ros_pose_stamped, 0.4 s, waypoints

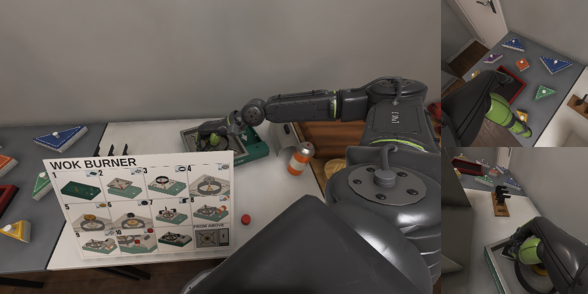R 444 -234 95, -4 38 -92, 89 44 14, 0, tips 15 42 124, 23 54 125, 6 55 125, -10 42 56, -22 42 51. L 615 330 321, -4 -41 -91, -84 -48 25, 96, tips 15 12 123, 21 -106 124, 4 -106 125, -13 -107 122, -28 -104 102. Base. Head -36 51. Camera 86 -45 615, 51 -37 -78, -59 -81 0
right_pose: {position: {x: 0.4444, y: -0.2343, z: 0.0954}, orientation: {x: -0.508, y: -0.839, z: -0.155, w: 0.118}}
right_gripper: {position: 0.0000}
right_thumb: {thumb_x: 0.0147, thumb_y: 0.0425, thumb_z: 0.1237}
right_index: {index_x: 0.0232, index_y: 0.0545, index_z: 0.1254}
right_middle: {middle_x: 0.0058, middle_y: 0.0546, middle_z: 0.1253}
right_ring: {ring_x: -0.0103, ring_y: 0.0421, ring_z: 0.0563}
right_little: {little_x: -0.0218, little_y: 0.0417, little_z: 0.0513}
left_pose: {position: {x: 0.6151, y: 0.3303, z: 0.3206}, orientation: {x: 0.857, y: -0.471, z: 0.085, w: 0.193}}
left_gripper: {position: 0.0960}
left_thumb: {thumb_x: 0.0150, thumb_y: 0.0120, thumb_z: 0.1231}
left_index: {index_x: 0.0211, index_y: -0.1057, index_z: 0.1242}
left_middle: {middle_x: 0.0040, middle_y: -0.1062, middle_z: 0.1253}
left_ring: {ring_x: -0.0126, ring_y: -0.1069, ring_z: 0.1215}
left_little: {little_x: -0.0282, little_y: -0.1044, little_z: 0.1022}
base: {forward: 0.0000, left: 0.0000, turn_left: 0.000}
head: {pan: -0.627, tilt: 0.888}

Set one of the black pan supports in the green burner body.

right_pose: {position: {x: 0.4435, y: -0.2343, z: 0.0939}, orientation: {x: -0.520, y: -0.832, z: -0.156, w: 0.116}}
right_thumb: {thumb_x: 0.0218, thumb_y: 0.0855, thumb_z: 0.0947}
right_index: {index_x: 0.0180, index_y: 0.0297, index_z: 0.1113}
right_middle: {middle_x: 0.0044, middle_y: 0.0306, middle_z: 0.1093}
right_ring: {ring_x: -0.0105, ring_y: 0.0424, ring_z: 0.0560}
right_little: {little_x: -0.0211, little_y: 0.0408, little_z: 0.0520}
left_pose: {position: {x: 0.6145, y: 0.3302, z: 0.3210}, orientation: {x: 0.856, y: -0.471, z: 0.086, w: 0.193}}
left_thumb: {thumb_x: 0.0150, thumb_y: 0.0119, thumb_z: 0.1231}
